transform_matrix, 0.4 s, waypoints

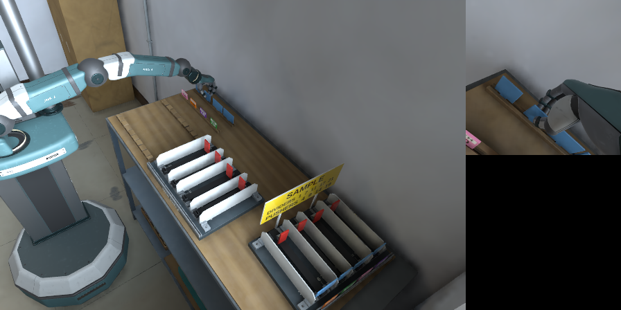R 66 819 55, 1 12 -99, 1 99 12, 10, tips 15 35 123, 24 61 125, 6 61 125. Base. Camera 1115 101 948, -53 46 -72, 60 80 7
matrix: -1.000 0.013 0.012 0.066 0.015 0.993 0.120 0.819 -0.010 0.121 -0.993 0.055; gripper: 0.010; thumb: 0.015 0.035 0.123; index: 0.024 0.061 0.125; middle: 0.006 0.061 0.125
base: 0.000 0.000 0.000

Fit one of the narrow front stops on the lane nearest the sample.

matrix: -1.000 0.013 0.011 0.066 0.014 0.993 0.121 0.819 -0.010 0.121 -0.993 0.055; gripper: 0.008; thumb: 0.015 0.036 0.124; index: 0.024 0.056 0.126; middle: 0.006 0.056 0.125
